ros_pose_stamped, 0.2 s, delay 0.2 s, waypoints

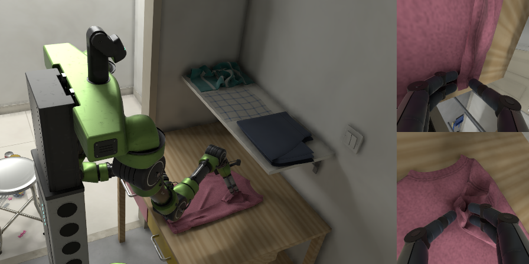R 651 33 783, 36 -42 -83, -39 -88 27, 19, tips 0 -19 146, 12 17 146, -12 17 147. L 312 -18 779, 0 -64 -77, 11 -76 64, 18, tips 0 18 145, 12 -17 147, -12 -17 146. Base. Camera -272 -1109 2104, 42 70 -58, 89 -45 10
right_pose: {position: {x: 0.6507, y: 0.0327, z: 0.7832}, orientation: {x: 0.942, y: -0.165, z: 0.225, w: 0.184}}
right_gripper: {position: 0.0189}
right_thumb: {thumb_x: 0.0000, thumb_y: -0.0189, thumb_z: 0.1456}
right_index: {index_x: 0.0115, index_y: 0.0169, index_z: 0.1464}
right_middle: {middle_x: -0.0115, middle_y: 0.0173, middle_z: 0.1465}
left_pose: {position: {x: 0.3121, y: -0.0177, z: 0.7794}, orientation: {x: 0.938, y: 0.050, z: -0.018, w: 0.341}}
left_gripper: {position: 0.0179}
left_thumb: {thumb_x: 0.0000, thumb_y: 0.0182, thumb_z: 0.1455}
left_index: {index_x: 0.0115, index_y: -0.0168, index_z: 0.1466}
left_middle: {middle_x: -0.0115, middle_y: -0.0168, middle_z: 0.1465}
base: {forward: 0.0000, left: 0.0000, turn_left: 0.000}

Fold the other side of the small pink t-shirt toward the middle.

right_pose: {position: {x: 0.6484, y: 0.0378, z: 0.7918}, orientation: {x: 0.944, y: -0.166, z: 0.241, w: 0.153}}
right_gripper: {position: 0.0260}
right_thumb: {thumb_x: 0.0000, thumb_y: -0.0222, thumb_z: 0.1454}
right_index: {index_x: 0.0115, index_y: 0.0201, index_z: 0.1465}
right_middle: {middle_x: -0.0115, middle_y: 0.0202, middle_z: 0.1464}
left_pose: {position: {x: 0.3121, y: -0.0108, z: 0.7862}, orientation: {x: 0.951, y: 0.051, z: -0.016, w: 0.305}}
left_gripper: {position: 0.0257}
left_thumb: {thumb_x: 0.0000, thumb_y: 0.0221, thumb_z: 0.1453}
left_index: {index_x: 0.0115, index_y: -0.0200, index_z: 0.1464}
left_middle: {middle_x: -0.0115, middle_y: -0.0204, middle_z: 0.1462}
base: {forward: 0.0003, left: 0.0001, turn_left: 0.000}
